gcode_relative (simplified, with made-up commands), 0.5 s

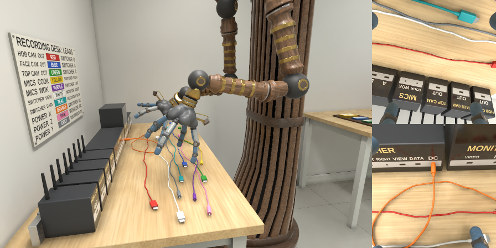R 600 -88 129, 82 -2 -57, -42 -69 -58, 195, tips 0 -107 179, 146 0 157, 0 108 179, -145 0 158. L 502 329 130, 43 0 -90, -78 50 -37, 195, tips 0 108 179, 109 0 179, 0 -109 179, -109 0 179. Base. Camera 556 1164 436, -14 -96 -25, -99 15 -3

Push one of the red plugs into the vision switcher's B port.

T1 G91 G1 X4.0 Y-26.6 Z12.5 A11.0 B2.8 C-12.5 S158.3
T1 M100 (thumb) 0.0 8.2 -0.1
T1 M100 (middle) 0.0 -20.4 0.8
T2 G91 G1 X14.0 Y16.6 Z-6.9 A16.3 B-3.6 C-5.2 S160.5
T2 M100 (thumb) 0.0 -12.9 0.2
T2 M100 (index) -20.6 0.0 0.4
T2 M100 (middle) 0.0 19.3 0.4
T2 M100 (ring) 19.3 0.0 0.4
